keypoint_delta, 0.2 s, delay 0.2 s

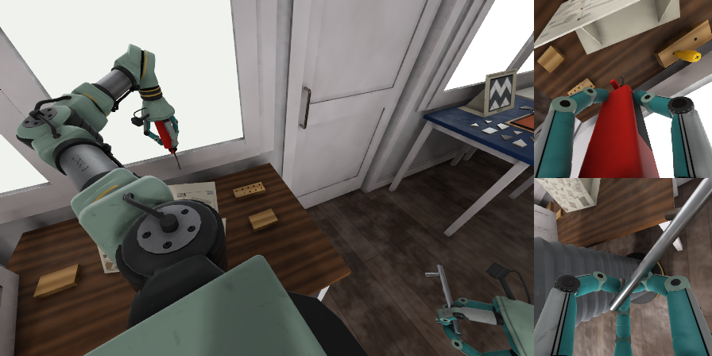R 351 490 104, -67 70 25, 67 71 -20, 7, tips 0 -12 132, 10 6 132, -9 6 132. L -342 372 605, 0 100 0, -96 0 -29, 41, tips 0 25 145, 26 -16 146, -26 -16 146. Base. Head 58 42. Camera 734, 0 67 74, 100 0 0

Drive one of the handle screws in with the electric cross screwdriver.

R498499500506506499496495502t501511493i480489480m517492485 L498500500514500505486500496t500485494i469512484m531512484 B549489521
